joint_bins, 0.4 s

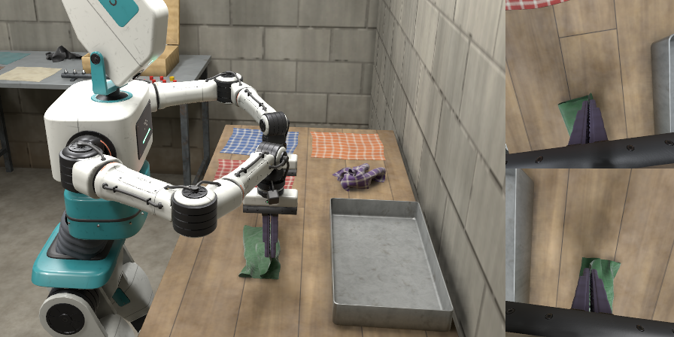R joints 86 36 -87 100 87 -91 -21, 466 -148 70, 1 0 -100, -100 10 -1, 3. L joints 92 22 -94 90 92 -86 -28, 476 70 70, 0 0 -100, 100 -9 0, 2. Torso joints 334. Base. Camera 432 -1441 876, -1 91 -41, 100 1 0

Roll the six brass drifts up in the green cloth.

136 138 129 162 137 124 153 12 137 140 128 165 134 126 152 11 129 128 128 128
